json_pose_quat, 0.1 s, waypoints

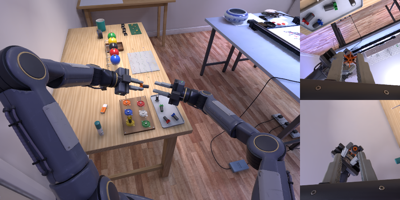R 576 263 200, -16 98 10, -36 3 -93, 29. L 545 331 206, 63 -58 -52, 78 42 46, 21. Camera 46 38 722, 62 30 -73, 44 -90 0
{"right": {"position": [0.576, 0.263, 0.200], "rotation": [0.717, -0.668, 0.063, 0.190], "gripper": 0.029}, "left": {"position": [0.545, 0.331, 0.206], "rotation": [0.488, 0.535, 0.688, -0.043], "gripper": 0.021}}

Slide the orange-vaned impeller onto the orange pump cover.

{"right": {"position": [0.580, 0.215, 0.217], "rotation": [0.716, -0.669, 0.060, 0.191]}, "left": {"position": [0.548, 0.353, 0.194], "rotation": [0.387, 0.584, 0.713, -0.019], "gripper": 0.000}}
